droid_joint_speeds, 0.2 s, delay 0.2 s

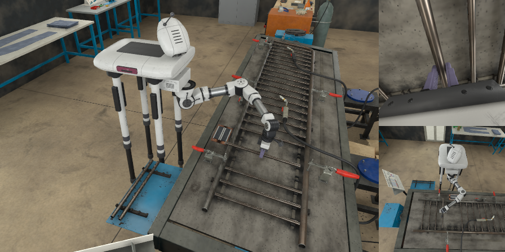R joints -32 101 102 88 73 83 -53, 768 -109 103, -12 1 -99, -1 -100 0, 19. Torso joints 680. Base. Camera 822 -1481 1248, -29 76 -58, 94 35 -1

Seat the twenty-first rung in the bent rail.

[0.15, -0.23, 0.15, -0.33, 0.13, -0.13, 0.16, 1.00, 0.000, 0.000, 0.000, 0.00]
